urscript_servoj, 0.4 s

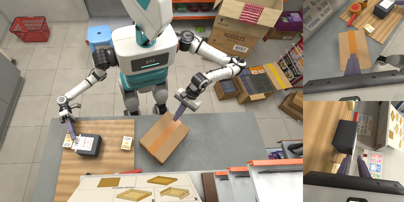R joints -26 9 63 102 108 -67 -171, 334 -521 93, 98 16 -11, 10 2 99, 31. L joints 83 45 -68 123 85 -78 18, 430 61 228, 26 -43 -86, -85 -52 0, 0. Torso joints 361. Base. Camera 733 -180 1124, -44 14 -89, 29 96 1
servoj([-0.4562, 0.1492, 1.1026, 1.7761, 1.8833, -1.1704, -2.9853]) # right
rq_move(194) # right
servoj([1.4403, 0.7865, -1.1856, 2.1461, 1.4849, -1.3651, 0.3205]) # left
rq_move(255) # left
set_torso([0.361])
set_base([0.000, 0.000, 0.0000])

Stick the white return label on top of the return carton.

rq_move(255) # right
set_base([0.000, 0.000, 0.0001])
